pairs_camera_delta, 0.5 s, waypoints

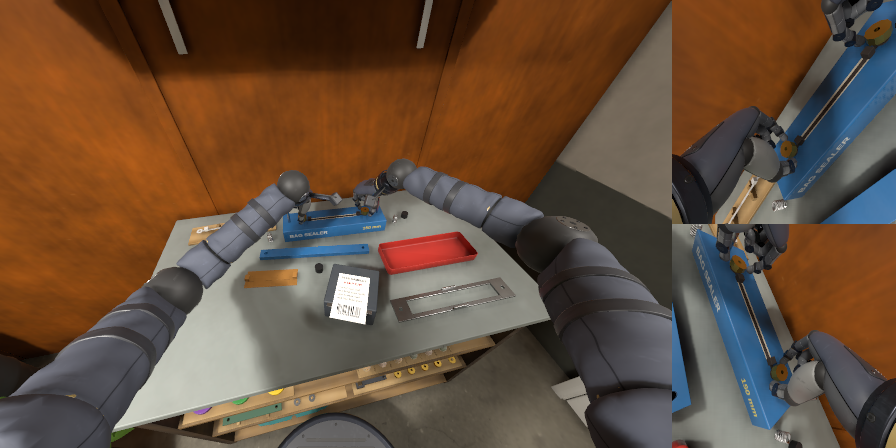R 97 -49 749, 11 60 79, -71 -51 48, 17, tips 18 24 124, 17 69 126, 7 43 67, -10 41 59, -21 40 53. L -107 -27 724, -19 67 72, -11 72 -69, 17, tips 15 -24 124, 16 -70 126, 6 -43 72, -10 -39 63, -22 -40 58. Base. Head 0 43. Camera 546, 0 -73 -68

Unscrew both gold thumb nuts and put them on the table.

R: position x=-1 y=-1 z=+1 rotation rx=+0.4 ry=+35.9 rz=+33.7 grip=-4 thumb thumb_x=-3 thumb_y=+4 thumb_z=+0 index index_x=-1 index_y=-3 index_z=+0 middle middle_x=-1 middle_y=+0 middle_z=+7 ring ring_x=+0 ring_y=-1 ring_z=+8 little little_x=+0 little_y=+0 little_z=+6 | L: position x=+0 y=+1 z=+0 rotation rx=+0.1 ry=+35.7 rz=+33.3 grip=-5 thumb thumb_x=+0 thumb_y=-4 thumb_z=+0 index index_x=-1 index_y=+6 index_z=-1 middle middle_x=+0 middle_y=+0 middle_z=+1 ring ring_x=+0 ring_y=-1 ring_z=+3 little little_x=+0 little_y=+0 little_z=+1 | base forward=+0 left=+0 turn_left=+0.0 | head pan=+0.1 tilt=+0.0
